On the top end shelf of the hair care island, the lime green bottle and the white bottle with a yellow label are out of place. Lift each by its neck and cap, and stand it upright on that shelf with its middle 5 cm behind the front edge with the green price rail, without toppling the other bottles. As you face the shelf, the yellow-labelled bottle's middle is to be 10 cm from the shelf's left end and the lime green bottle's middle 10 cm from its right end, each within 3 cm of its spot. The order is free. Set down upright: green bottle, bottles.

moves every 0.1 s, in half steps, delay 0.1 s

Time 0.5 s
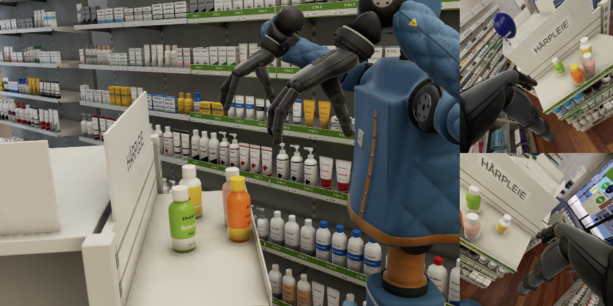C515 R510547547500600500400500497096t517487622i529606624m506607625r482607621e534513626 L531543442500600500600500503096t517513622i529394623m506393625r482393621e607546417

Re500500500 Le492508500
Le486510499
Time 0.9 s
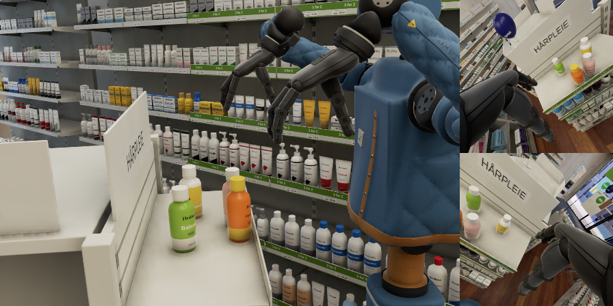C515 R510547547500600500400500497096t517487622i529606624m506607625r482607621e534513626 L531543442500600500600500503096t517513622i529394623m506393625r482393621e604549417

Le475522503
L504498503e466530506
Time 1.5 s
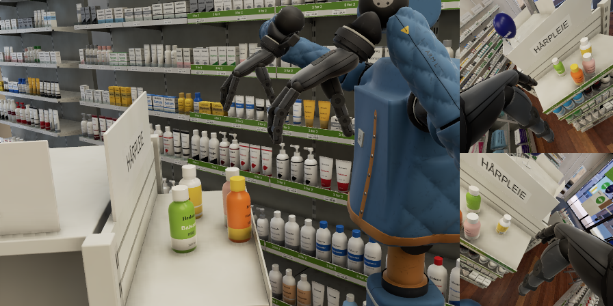C515 R510548547500600500400500497096t517487622i529606624m506607625r482607621e534513626 L531543442500600500600500502096t517513622i529394623m506393625r482393621e593557420

hold
hold
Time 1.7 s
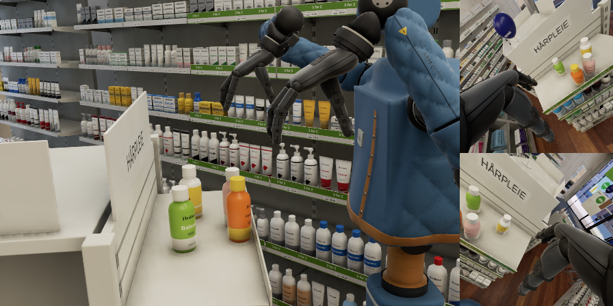C515 R510547547500600500400500497096t517487622i529606624m506607625r482607621e534513626 L531543442500600500600500503096t517513622i529394623m506393625r482393621e593557420

hold
R504498521e505492517 L488500510500510502500t500499501i500501501m500502500r500502500e500496498
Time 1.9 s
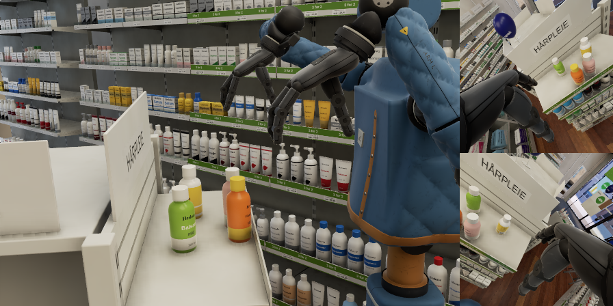C515 R510547547500600500400500497096t517487622i529606624m506607625r482607621e535513626 L531543442500600500600500503096t517513622i529394623m506393625r482393621e593557420

R508498542e511482541 L472504517500520502500t500493502i499507501m500507500r501507500e501488496
R513496563e513488561 L450508529500524500500t500489501i499511501m500512500r501512500e487484502
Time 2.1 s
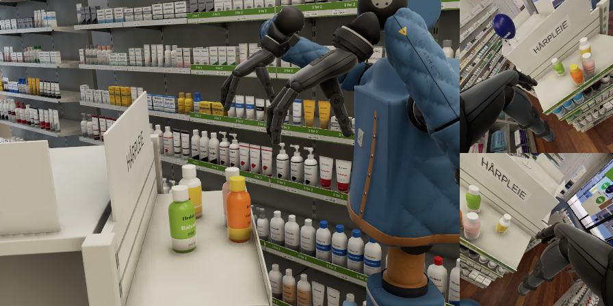C515 R510548550500600500400500497096t517487622i529606623m506607625r482607621e536511631 L528544443500600500600500497096t517512622i529395624m506394625r482394621e593556420

R516496578 L429512540502526502500t500487501i499514501m500512500r501512500e462488509
R512500565 L418516546502530502500t500487500i499512500m500512500r501512500e442502518
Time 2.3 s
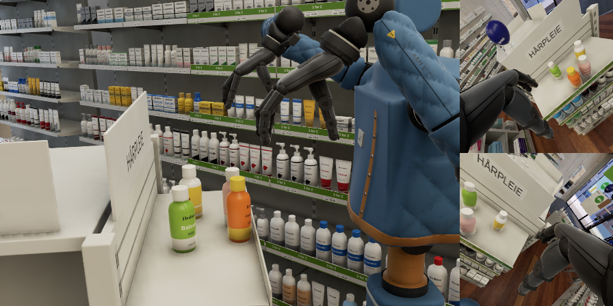C515 R512547557500600500400500497096t517487622i529606623m506607625r482607621e537511639 L522545446500600500599500488085t517504624i528404625m506402625r483403621e589554421

R509498540 L414518547499530504500t500488500i499511500m500512500r501512500
R507498518 L414520545499530504500t500497500i500501500m500501500r501506500
